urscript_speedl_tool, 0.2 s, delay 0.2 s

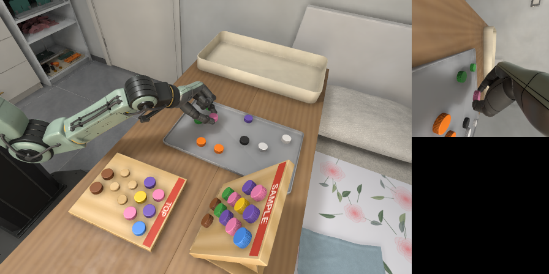R 45 512 532, 76 64 -13, 20 -4 98, 13, tips 20 34 148, 21 78 149, 8 53 77, -13 50 69. Base. Camera 574, 4 76 65, 100 -5 0

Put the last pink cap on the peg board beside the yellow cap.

speedl(in_tool([0.058, -0.192, -0.113, -0.16, 0.00, -0.14]), a=5)
rq_move(255)
set_thumb([0.000, 0.000, 0.000])
set_index([0.000, 0.000, 0.000])
set_middle([0.000, 0.000, 0.000])
set_ring([0.000, 0.000, 0.000])
set_base([0.000, 0.000, 0.00])
